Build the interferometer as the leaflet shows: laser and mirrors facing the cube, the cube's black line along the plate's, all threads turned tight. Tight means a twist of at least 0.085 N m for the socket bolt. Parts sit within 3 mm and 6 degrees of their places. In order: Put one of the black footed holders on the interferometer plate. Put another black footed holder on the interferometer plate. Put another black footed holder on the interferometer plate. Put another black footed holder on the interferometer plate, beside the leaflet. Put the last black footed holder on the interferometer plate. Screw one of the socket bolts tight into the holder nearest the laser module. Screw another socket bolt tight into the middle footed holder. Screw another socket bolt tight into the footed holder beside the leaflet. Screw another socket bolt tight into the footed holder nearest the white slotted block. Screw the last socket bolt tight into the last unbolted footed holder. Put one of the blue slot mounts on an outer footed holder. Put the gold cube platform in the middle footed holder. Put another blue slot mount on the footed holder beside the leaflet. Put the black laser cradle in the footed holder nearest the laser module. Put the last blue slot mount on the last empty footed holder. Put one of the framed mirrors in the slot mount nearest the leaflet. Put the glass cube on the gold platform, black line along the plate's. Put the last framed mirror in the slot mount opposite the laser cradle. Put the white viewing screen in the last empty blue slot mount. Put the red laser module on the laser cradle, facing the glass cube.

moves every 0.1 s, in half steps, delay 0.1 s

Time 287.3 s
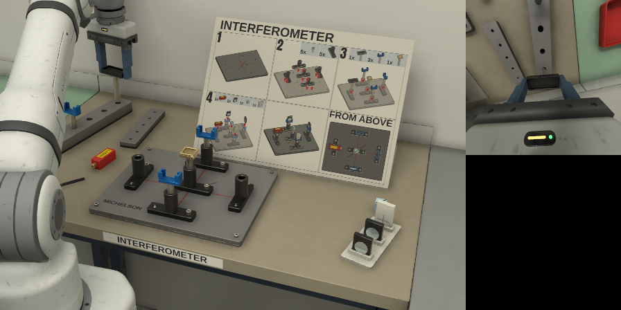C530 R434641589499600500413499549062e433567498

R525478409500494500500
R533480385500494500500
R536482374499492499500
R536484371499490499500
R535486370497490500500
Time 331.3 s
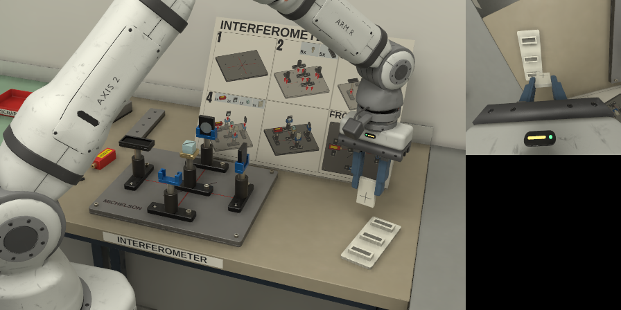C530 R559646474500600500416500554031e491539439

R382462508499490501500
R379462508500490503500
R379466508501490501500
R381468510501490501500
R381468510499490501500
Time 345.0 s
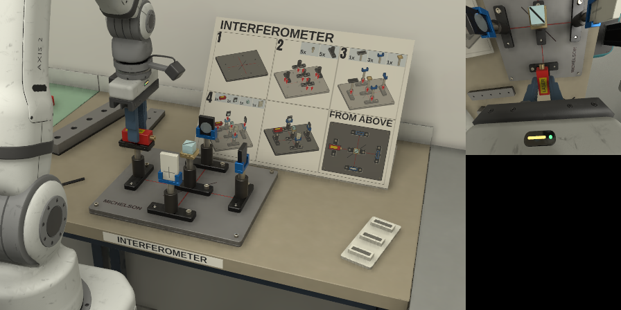C530 R457641509498600501468500405021e440521442

R500510500
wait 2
R499504501
R499500501
R500490500
R500482500
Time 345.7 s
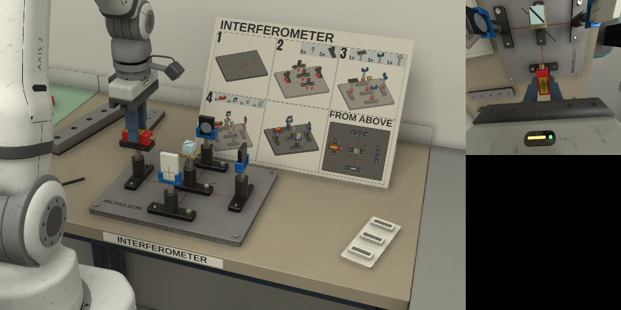C530 R457642509499600501468500405021e440521442

R500480500
R500486500
R500492500
hold
hold
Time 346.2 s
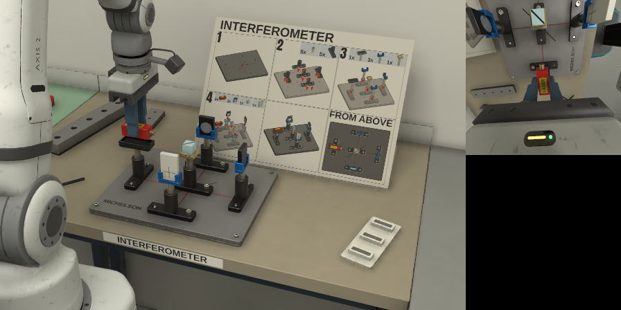C530 R457638509498600501468500405021e440520440

hold
R500502500
R500504500
R500506500
R500508500
R499510499
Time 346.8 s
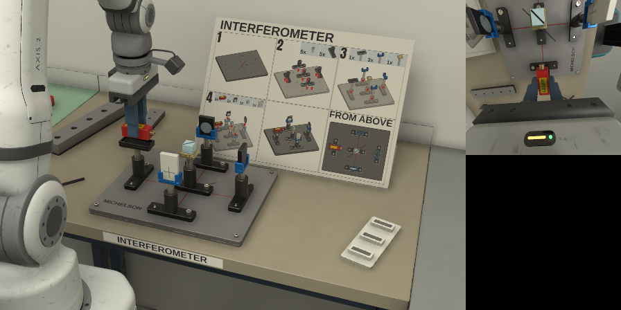C530 R457639509498600501468500405021e440520441

R499512499
R500516500
R500518500
hold
R500510500
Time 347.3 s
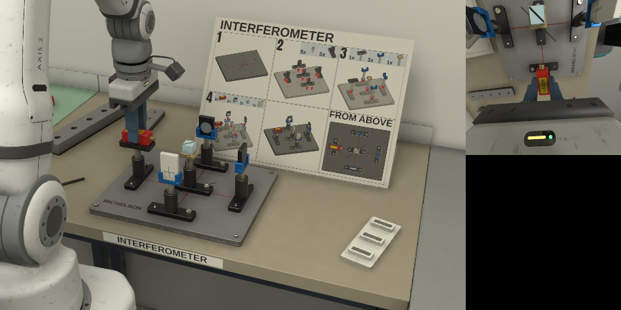C530 R457642509499600501468500405021e440521443

hold
hold
R500504500
R500498500
R501488499
R501478499
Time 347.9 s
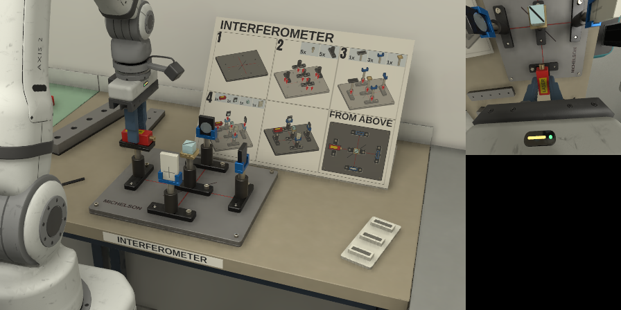C530 R457642509499600501468500405021e440521442

R500476500
R500482500
R500490500
hold
hold
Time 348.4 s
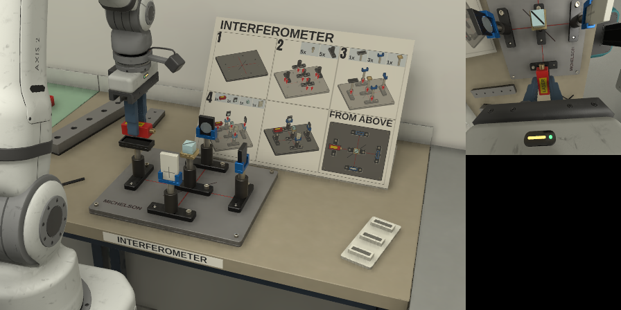C530 R457637509498600501468500405021e440520440

hold
R499504501
R499508501499500499500
R499512501
R499510501497500497500
R499506499
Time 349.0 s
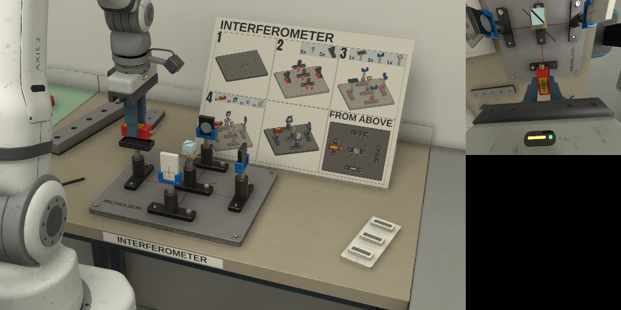C530 R457639509499600500468500405021e440520441

hold
hold
hold
R500502500504500504500
R499504501504500507500
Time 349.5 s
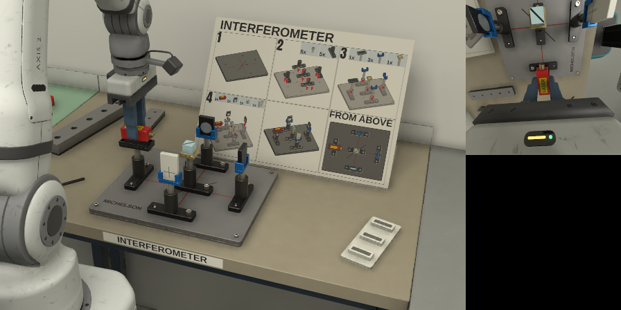C530 R456640509500600500468500405021e440521442

R500506500504500507500
R499508501
R499510499
R499510499
R500510500
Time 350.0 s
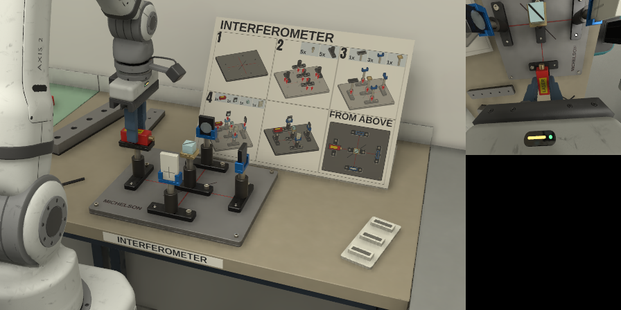C530 R456642509496600502468501405021e441521442

R500508500
hold
hold
R500504500500500500511
hold
hold
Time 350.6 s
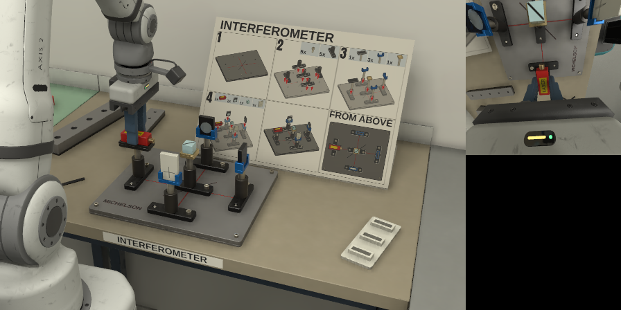C530 R456643509496600502468500405022e441521443

hold
R500490500
R500474500
R501450499
R503430497500502500500
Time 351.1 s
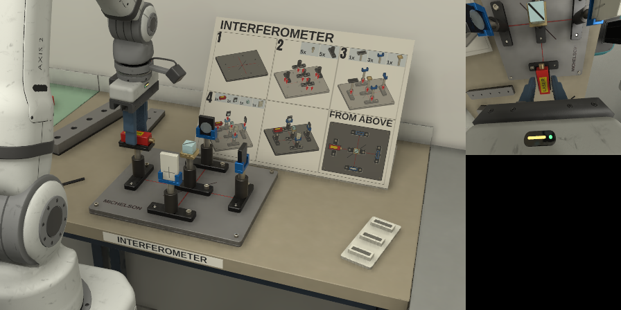C530 R456641509496600502468500405032e441521442

R512420486499510499540
R524422470497520500540
R540428449496534498540
R555434430497548497538
R561440422496554496500
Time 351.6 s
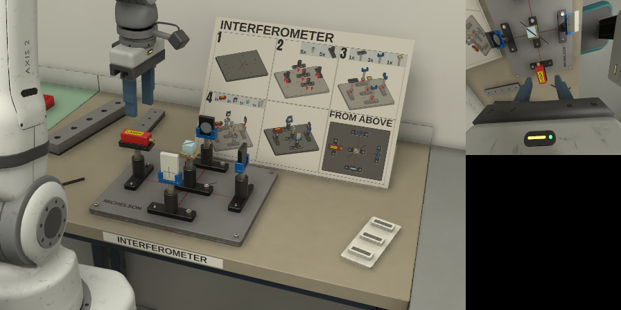C530 R461623504496600501456499410051e438517428

R560446423497552497500
R548454440497542497500
R534464457497530497500
R519474477497516497500
hold
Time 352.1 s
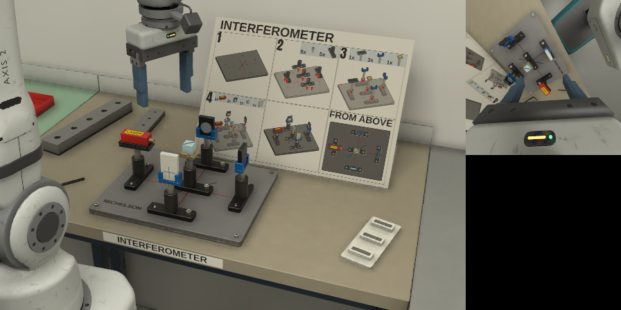C530 R474610488499600500425500434080e434515413

hold
R499500501500500500500
R500500500
hold
hold
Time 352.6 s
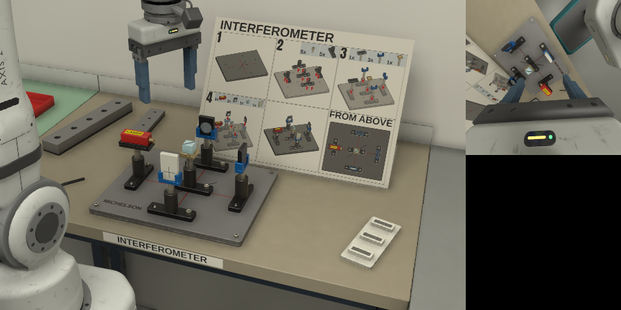C530 R475608487500600500423500436080e433515412

hold
hold
hold
hold
hold
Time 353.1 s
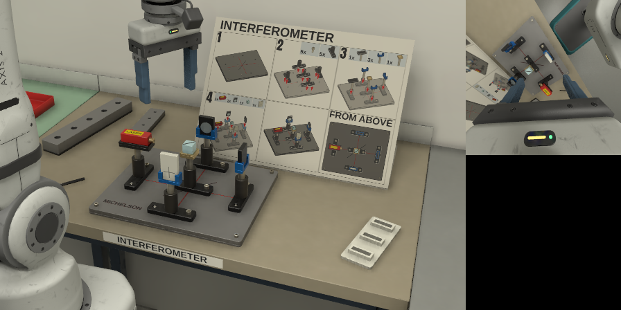C530 R475609487500600500423500436080e433515412

done
